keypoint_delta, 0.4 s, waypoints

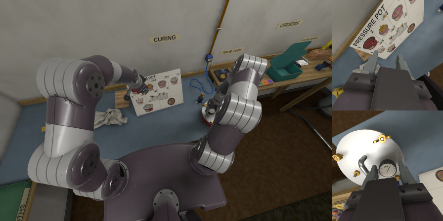R 317 753 430, 0 100 0, -100 0 -6, 60. L -139 568 479, 7 89 45, 77 24 -59, 53. Base. Camera 890, 0 87 50, 100 0 0

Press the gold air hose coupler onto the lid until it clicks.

R500453500501500501501500499 L500500500500500500500500500 B500500500
